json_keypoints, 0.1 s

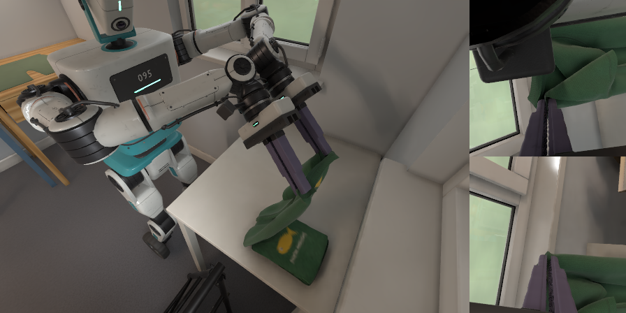R 690 -71 1155, 76 -26 -59, -61 0 -79, 5. L 689 58 1155, 78 -18 -60, -61 1 -80, 4. Base. Camera 734 -354 1507, -41 57 -72, 82 58 -1
{"right": {"points": [598.3, -39.5, 1226.2, 697.5, -71.2, 1165.2, 682.5, -71.2, 1145.7]}, "left": {"points": [595.4, 79.3, 1226.4, 682.1, 58.1, 1145.3, 696.5, 57.9, 1164.2]}, "base": [0.0, 0.0, 0.000]}

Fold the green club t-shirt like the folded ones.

{"right": {"points": [591.8, -40.4, 1230.5, 689.2, -72.1, 1167.2, 676.9, -72.1, 1151.5]}, "left": {"points": [589.6, 79.1, 1231.8, 676.8, 57.8, 1151.5, 689.0, 57.7, 1167.3]}}
